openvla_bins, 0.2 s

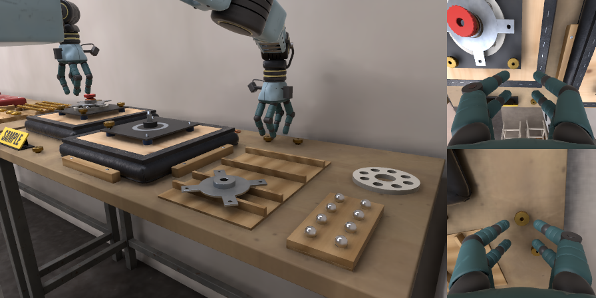R 139 -52 885, 3 95 30, 73 -23 64, 36, tips 19 -26 130, 19 27 131, -19 26 131, -19 -26 131. L -451 -183 990, 2 96 30, 80 16 -58, 36, tips 18 26 131, 19 -26 131, -19 -26 131, -19 26 131. Base. Camera 255, -3 -95 -30

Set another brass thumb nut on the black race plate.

127 128 129 128 128 128 84 128 128 128 128 128 128 128 128 128 128 128 128 128 128 128 128 128 128 81 128 128 128 128 128 128 128 128 128 128 128 128 128 128 128
